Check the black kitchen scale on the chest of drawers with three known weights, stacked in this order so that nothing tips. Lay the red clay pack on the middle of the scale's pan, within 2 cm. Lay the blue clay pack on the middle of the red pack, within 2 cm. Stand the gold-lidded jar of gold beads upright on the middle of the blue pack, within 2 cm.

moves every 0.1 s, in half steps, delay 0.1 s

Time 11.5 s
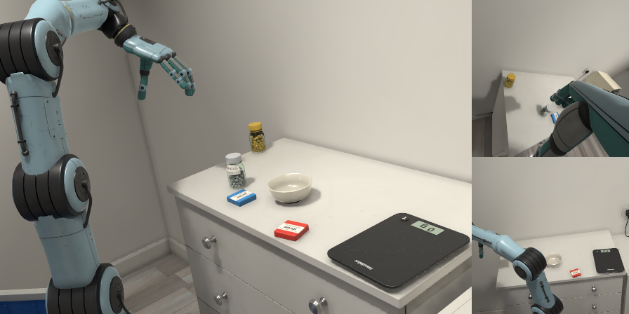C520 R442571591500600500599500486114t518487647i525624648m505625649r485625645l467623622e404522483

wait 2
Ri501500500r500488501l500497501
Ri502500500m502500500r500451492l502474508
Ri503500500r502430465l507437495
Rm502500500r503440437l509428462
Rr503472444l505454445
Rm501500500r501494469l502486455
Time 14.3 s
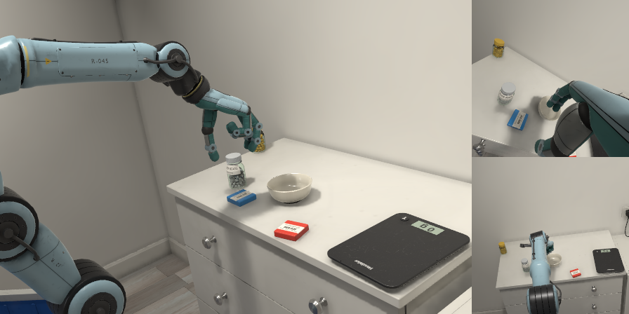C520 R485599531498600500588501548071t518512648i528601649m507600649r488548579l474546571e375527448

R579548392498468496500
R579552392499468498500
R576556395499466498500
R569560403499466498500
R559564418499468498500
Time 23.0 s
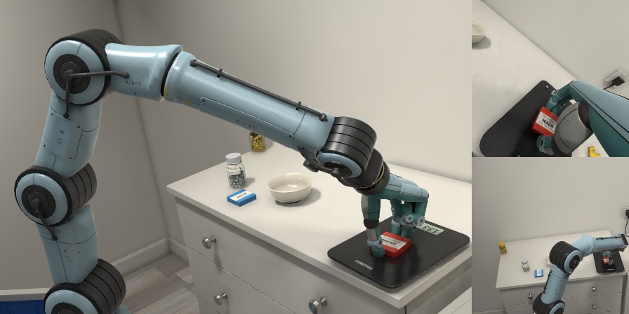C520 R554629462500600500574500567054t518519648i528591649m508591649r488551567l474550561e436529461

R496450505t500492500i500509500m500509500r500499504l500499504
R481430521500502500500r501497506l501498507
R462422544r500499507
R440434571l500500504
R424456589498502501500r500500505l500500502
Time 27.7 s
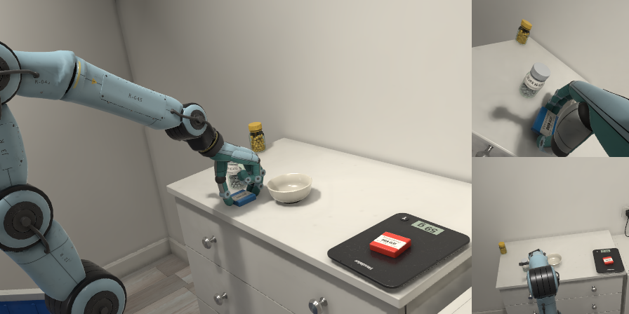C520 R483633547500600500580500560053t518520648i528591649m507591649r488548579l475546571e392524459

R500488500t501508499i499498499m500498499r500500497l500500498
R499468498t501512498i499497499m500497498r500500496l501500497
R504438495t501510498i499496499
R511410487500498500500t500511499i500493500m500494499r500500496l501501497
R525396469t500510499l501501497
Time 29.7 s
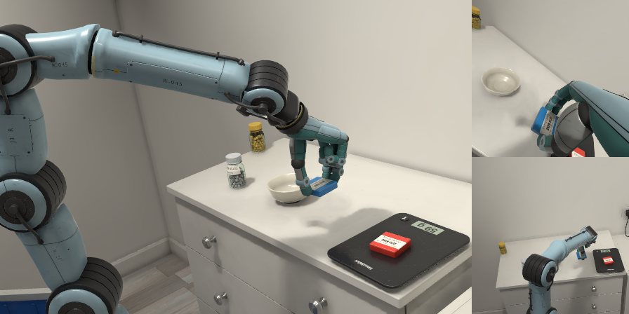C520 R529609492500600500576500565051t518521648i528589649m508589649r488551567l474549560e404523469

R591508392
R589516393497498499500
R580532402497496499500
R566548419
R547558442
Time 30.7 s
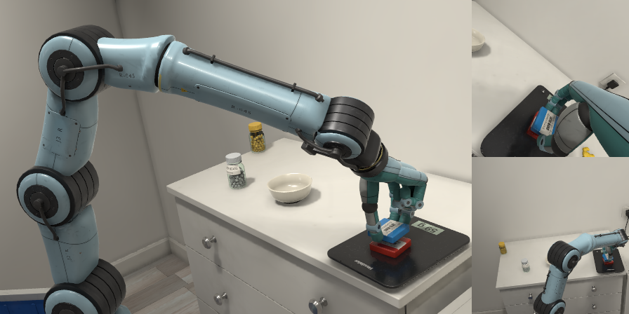C520 R553622463500600500574500567051t518521648i528589649m508589649r488551567l474549560e434528462

R500500500500498500500
hold
hold
R500506500
R499512498
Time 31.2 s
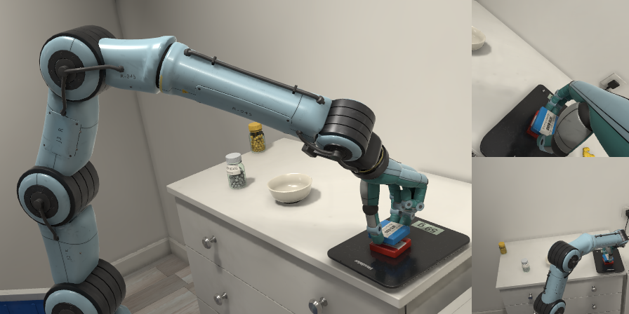C520 R554622462500600500574500567051t518521648i528589649m508589649r488551567l474549560e435528462

R499516498
R500514500t501508499i500496499m500496499
R500512500t500503500i500499500m500499500
Rt500499500i500501500m500501500
hold
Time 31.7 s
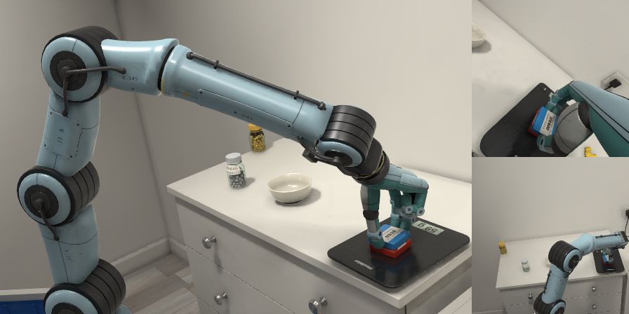C520 R554625462500600500574500567051t518520648i528589649m508589649r488551567l474549560e436528462

Rt500499500i500501500m500501500
R500500500t500499500i500501500m500501500
R500492500t500499500i500502500m500502500
R499470503t500495500i500505500m500505500r500499501l500500501
R497448508t500493500i500508500m500508500r500499502l500499503
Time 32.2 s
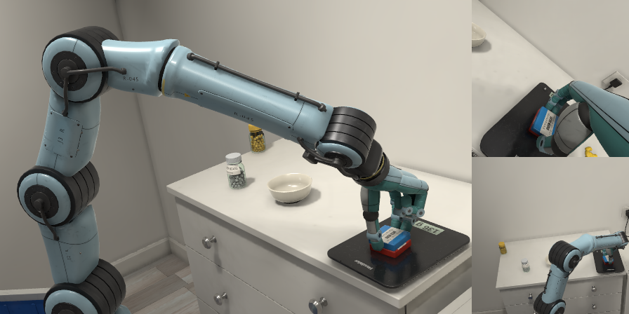C520 R554625462500600500574500567055t518518648i528591649m508592649r488551567l474549560e436528462

R486436539r500498507l501497505
R475438574t500497500r500500506l501498506
R463450607r500499504l501499503
R457466626r500500502l500500502
R454478634r500500502l500500502
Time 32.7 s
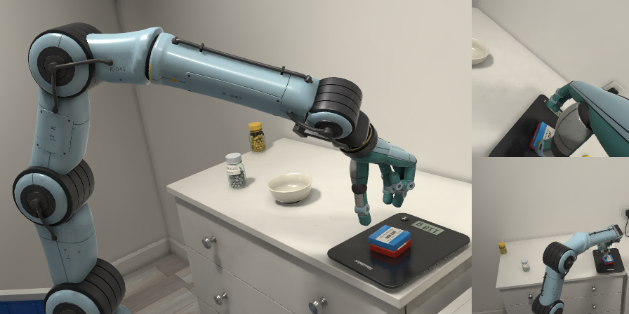C520 R550614472500600500574500567069t517512648i528599649m508599649r488549574l474547567e428526465

R452486637r500500502
R453488639r500500502l501500502
R453488639r500500502l501500502
R453488639
R453490639r500499502l500500502
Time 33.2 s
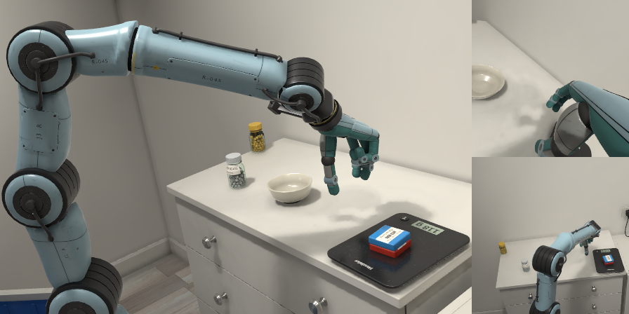C520 R541611500500600499574501567070t517512648i528599649m508599649r489549577l475547569e417524470

R453490639
R451488640
R453490639
R453490639
R453490639
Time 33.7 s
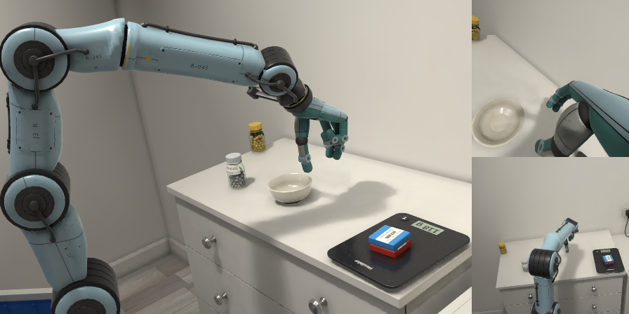C520 R532609528500600499574501567070t517512648i528599649m508599649r489548578l475547571e412523472

R453490639
R453490639
R453490639
R453488639
R453490639
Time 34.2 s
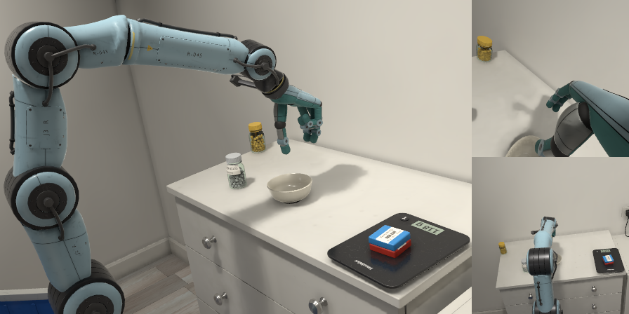C520 R522607557500600499574501567070t518512648i528599649m508599649r489548578l475547571e414523476

R451488640
R451488640
R451488640502502499500
R453490639
R453490639
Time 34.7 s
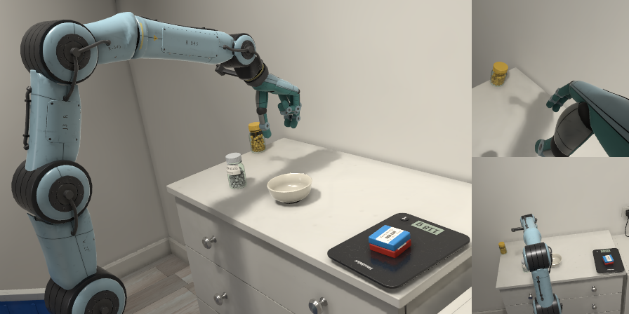C520 R512605585500600499574501567070t518512648i528599649m508599649r489548578l475547571e419524485

R453492639
R453492639
R452494637
R455498631
R457504621
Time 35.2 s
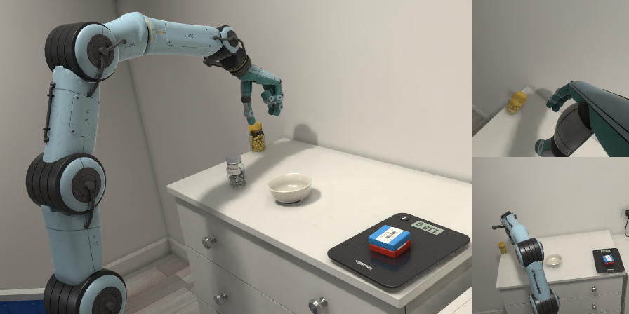C520 R503603613500600499575500567070t518512648i528599649m508599649r489548578l475547571e424528501

R467516598
R474524572
R485522541
hold
hold
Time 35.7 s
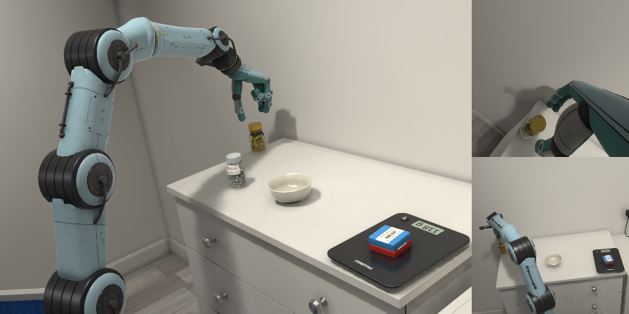C520 R496606632500600499575500567070t518512648i528599649m508599649r489548578l475547571e426533514

hold
R500500500
hold
R500508500
R501524497
R501542497
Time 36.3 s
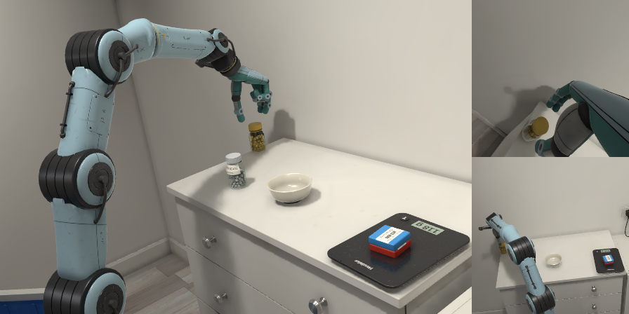C520 R496607633500600500575500567070t518512648i528599649m508599649r489548578l475547571e426533514

R501556497
R501562497
R499564498
R500556500t500503500i500497500m500496500
R500546500t500505500i500495500m500495500
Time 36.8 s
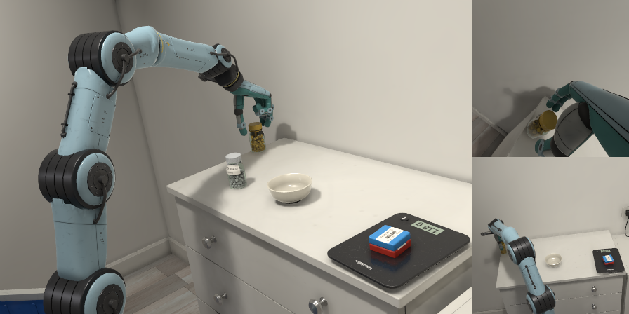C520 R496618633500600500575500567069t518512648i528599649m508599649r489548578l475547571e427534516

R500534500m500495500
Rt500504500i500496500m500496500
Ri500499500m500498500
Rt501508499i500495499m500496499r500500498l500500498
Rt500501500i500499500m500499500r499500500l501500500
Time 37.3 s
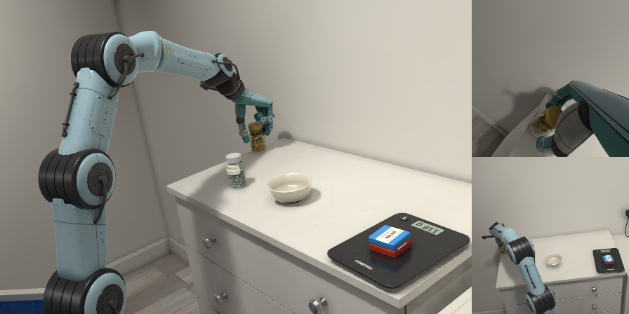C520 R496623633500600500575500567058t518518648i528594649m508593649r489548578l475547571e428536517

hold
Rt499500500i500499500m500499500r500500501l500500501
R500502500t500505500i500495500m500495500
R500504500t500509500i500491500m500492500
Rt500506500i500494500m500498500
Ri500499500m500499500l501500499
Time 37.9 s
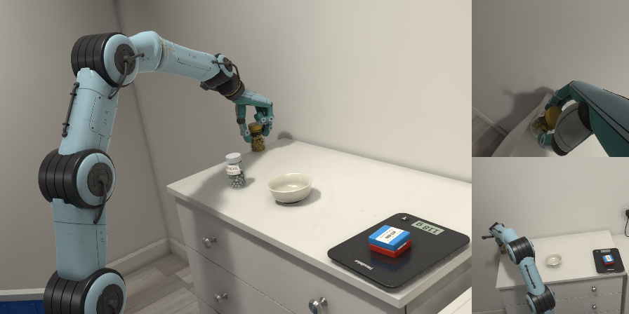C520 R496624633500600500575500567043t518525648i528586649m508586649r488548578l474546571e428536517

Rt501509498i499498499m500497499r500500497l501500497
R499498498t502516496i499494498m499493497r500500496
R499478498i499492498l501500497
R502454495t501516496i499489498m500491497r500500497l501501497
R508426476m500491498r500500497l501501497
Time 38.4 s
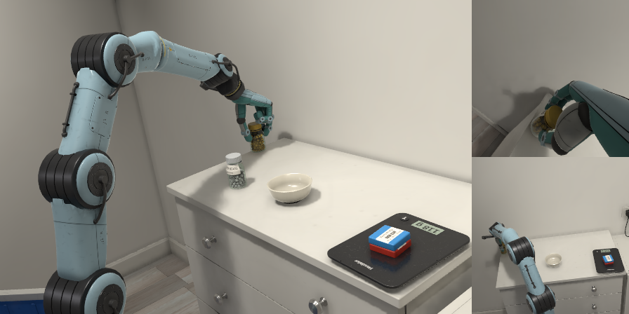C520 R496623633500600500575500567040t518528647i528586649m507586648r489548575l475547568e428535517

R517412451t501516497r500500497l500500497
R528420418r500501497l500500497
R534438392r500501497
R541462375t501518496m500493498r499501497l500501497
R542476368
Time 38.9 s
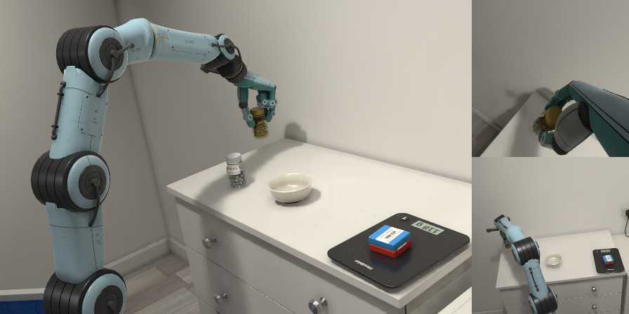C520 R501608619500600500575500567040t518527648i528585649m507584648r489548570l475547563e425531507

R545488364r499501498
R544492363l500501499
R544494363
R544494363r500502499l500501499
R546494362
